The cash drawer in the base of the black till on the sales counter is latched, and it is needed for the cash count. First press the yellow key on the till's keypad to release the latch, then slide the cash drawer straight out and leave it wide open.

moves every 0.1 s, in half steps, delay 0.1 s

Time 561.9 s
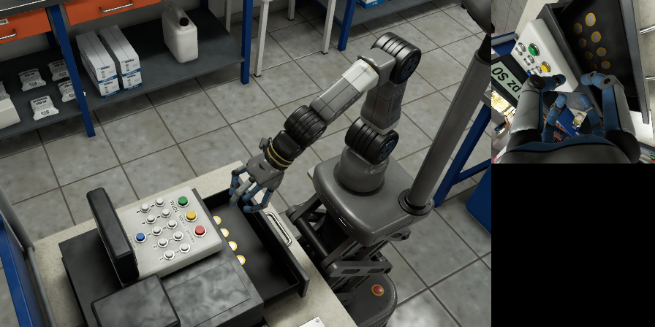C550 R510731415445581479567528431034t500476623i524500623m500523623r477500623e589673475

R599522520523478508500
R597530520523478508500
R594538521520480509500
R585546521520480509500
R570552519520482509500
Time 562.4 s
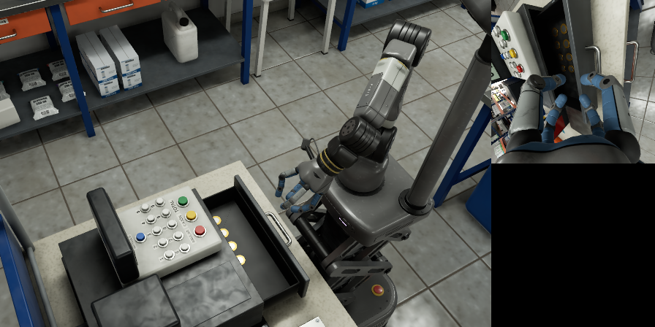C550 R536740420440578484575547453034t500476623i524500623m500523623r477500623e596675490

R540556511515488506500
R511556504509492500500
R493542501504496500500
R487526499
R491514500
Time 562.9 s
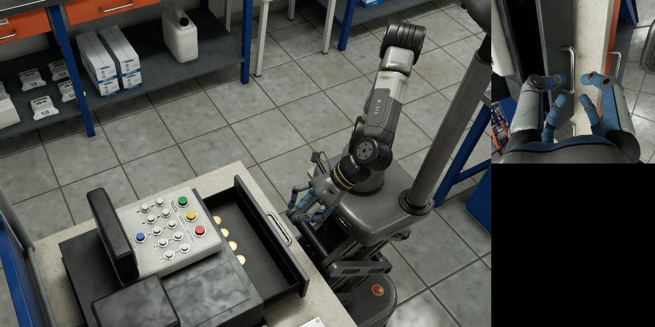C550 R539753422438577486576554463034t500476623i524500623m500523623r477500623e593674486

R496504500
R497500501
hold
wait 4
R500496504
hold
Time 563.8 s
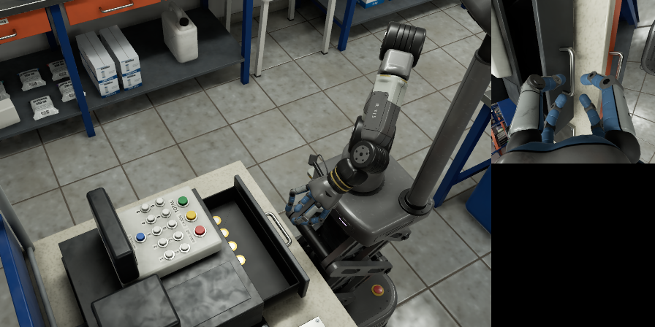C550 R539754421438577486576553463034t500476623i524500623m500523623r477500623e593674485

hold
hold
R495504501
R488510500
R480522498
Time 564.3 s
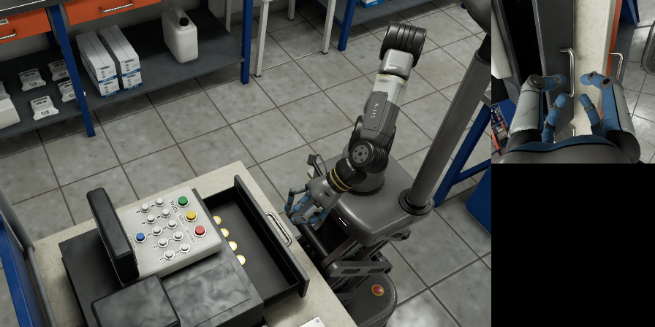C550 R537755422438577486576553463034t500476623i524500623m500523623r477500623e593674484

R473532499
R471534498
R474530497
R479524497
R482520499t500505500i495500500m500496500r504500500
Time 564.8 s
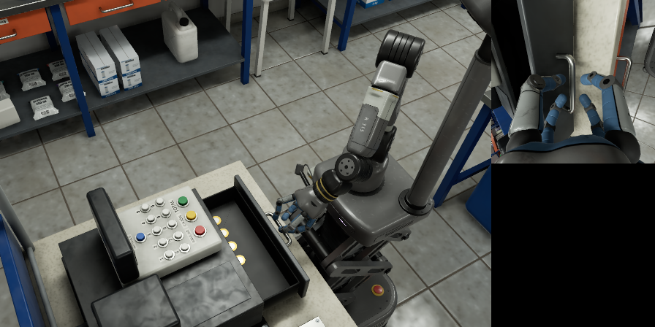C550 R531764420439578486576553463034t500476623i524500623m500523623r477500623e589673474

R485516498
R488512500t500505500i495500500m500495500r505500500
Rt500505500i495500500m500495500r505500500
R499500502t500505500i495500500m500495500r505500500
R499496502t500505500i495500500m500495500r505500500
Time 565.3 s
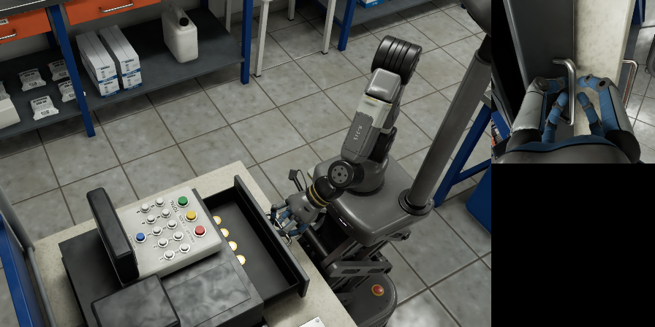C550 R528767420439578486576553463020t500484623i517500623m500517623r483500623e586673470

Rt500505500i494500500m500495500r505500500
Rt500505500i494500500m500495500r505500500
R499498502t500505500i494500500m500495500r505500500
R502498504501500498500t500502500i494500500m500495500r505500500
R508498507502500497500t500500499i494500500m500495500r505500500
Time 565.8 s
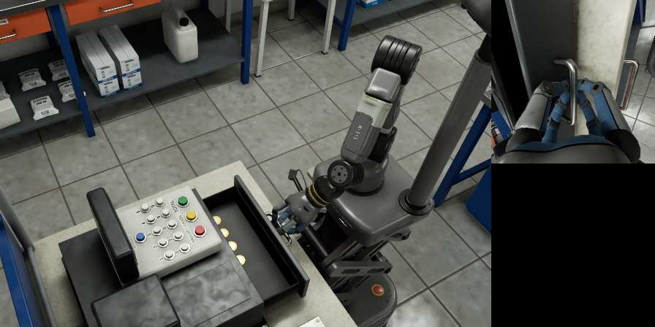C550 R528766420439578486576553463008t500489624i509500624m500510623r490500623e587673470

R516498509504500493500i494500499m500494500r506500500
R525498517505500491500m500494500r506500500
R536498525507500488500t500510496i491500495m500491495r509500495
R545498530509500484500t500520489i477500484m500478484r523500483
R550498533511500481500t500528481i467500470m500468470r533500469
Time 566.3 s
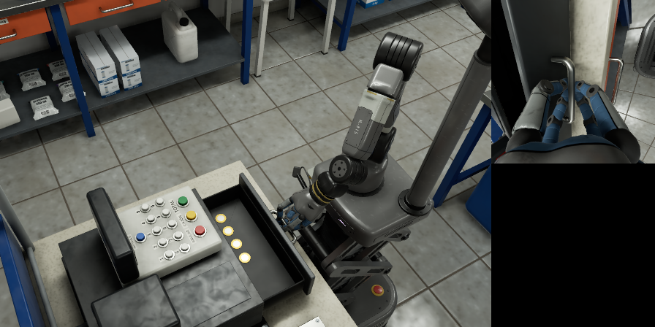C550 R534766423447584490581547466005t500489624i505500623m500506624r493500623e589673475

R553498532511502481500t500527480i466500467m500467468r533500468
R552498530509502480500t500524482i466500468m500468470r531500471
R550496526508500482500t500523483r530500472
R543496522509500484500
R535496520507500488500
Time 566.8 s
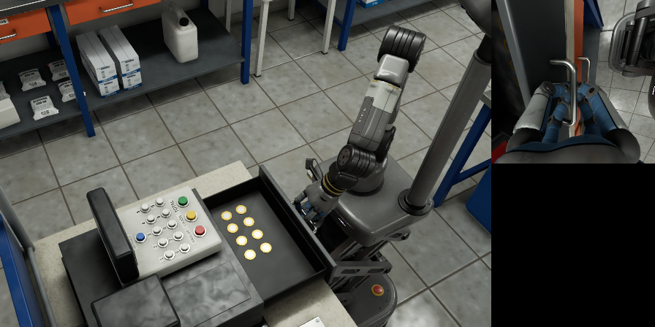C550 R546767430461592498588536469000t500492622i505500623m500505622r496500621e592674481

R524496514504500493500
R517496510503500495500t500518488i473500478m500474479r525500481
Rt500506497i489500494m500490494r509500495
R509498505t500499500i501500500m500501500r499500500
R507498504t500497500i503500500m500503500r497500500
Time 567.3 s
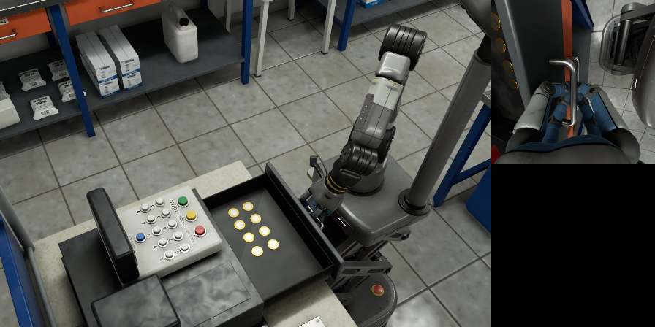C550 R549767432465594500589533470004t500490623i506500624m500508623r494500622e593674483

Rt500496499i504500499m500504499r496500499
Rt500488499i514500499m500512499r485500499
Rt500486499r483500500
Rt500487500m500509501r486500501
Rt500498501i506500501m500505501r495500502
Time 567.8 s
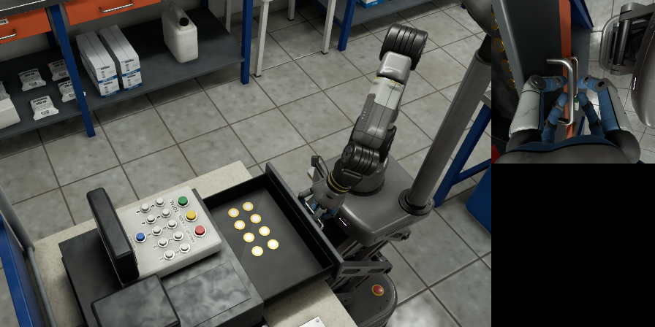C550 R550767432465594500589533470032t500475622i519500622m500519623r478500622e593674483

Rt500503501
Rt500505500
Rt500503500
Rr501500500
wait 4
R502494501
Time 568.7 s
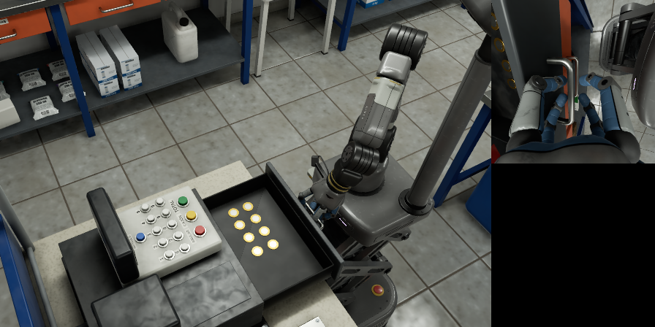C550 R550767432465594500589533470030t500478623i522500623m500521623r478500623e593674483

R503486502
R506474501501500498500
R509462500t500494500i506500500m500506500r494500500
R511448501502500497500t500487500i513500500m500513500r487500500
R511436501503500495500
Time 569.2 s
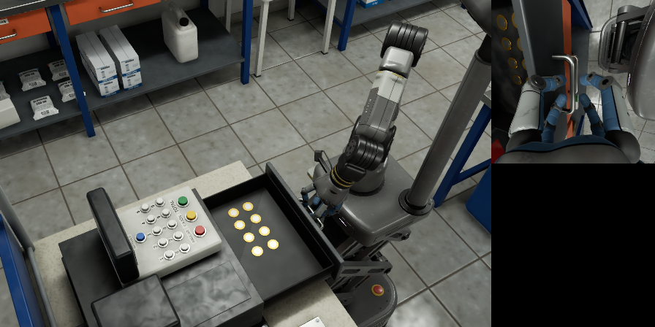C550 R552758432467594501590532470041t500473623i527500623m500526623r474500623e595675488

R508426502503500495500
R508422502503500495500m500504500
R505424503503500495500
R502430501502500497500
R500444500502500497500
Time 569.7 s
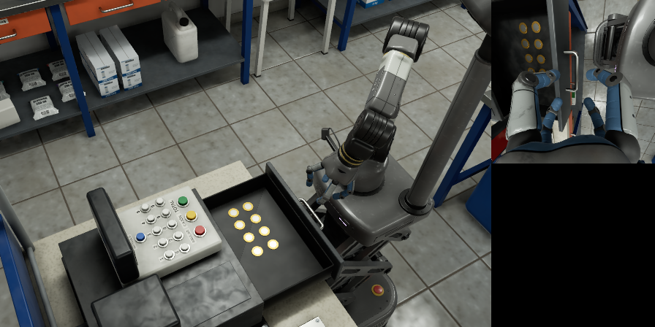C550 R554738432471596503591529471056t500466623i534500623m500534623r466500623e597676492

R499458502
R499470502501500498500
R499482502
R499492502
hold
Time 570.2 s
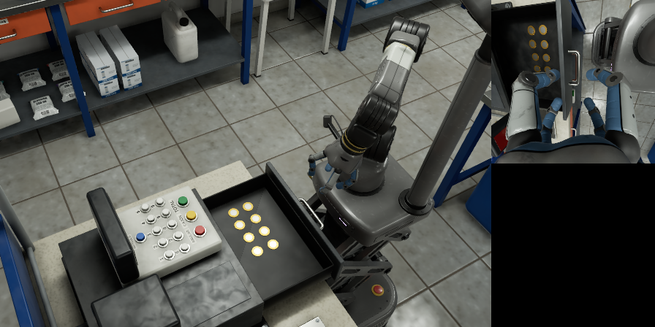C550 R554731432472596504592528472056t500466623i534500623m500535623r466500623e597676492

hold
hold
hold
hold
hold
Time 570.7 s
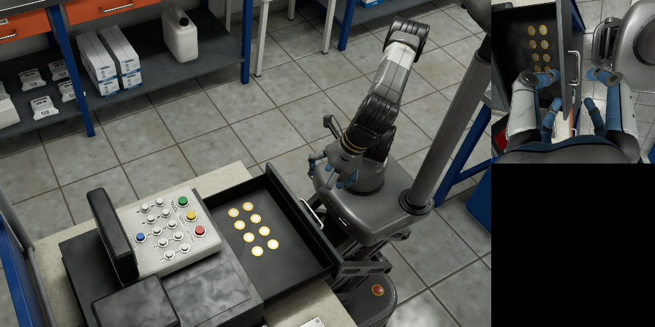C550 R554731432472596504592528472056t500466623i534500623m500535623r466500623e597676492

hold
hold
hold
hold
hold
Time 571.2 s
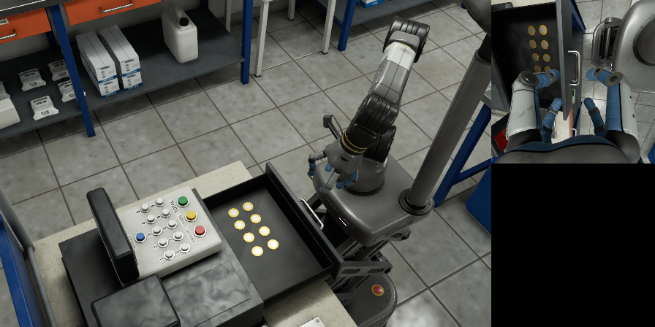C550 R554731432472596504592528472056t500466623i534500623m500535623r466500623e597676492

done
